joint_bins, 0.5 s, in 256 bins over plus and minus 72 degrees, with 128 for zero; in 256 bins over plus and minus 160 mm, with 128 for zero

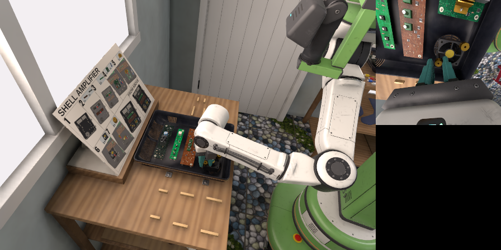R joints -101 65 95 105 -65 -92 -125, 628 277 54, 0 -1 -100, -86 -50 0, 24. Torso joints 421. Base. Camera 548 789 778, 21 -66 -72, -93 -37 7

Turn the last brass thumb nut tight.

126 116 118 129 137 116 59 65 128 128 128 128
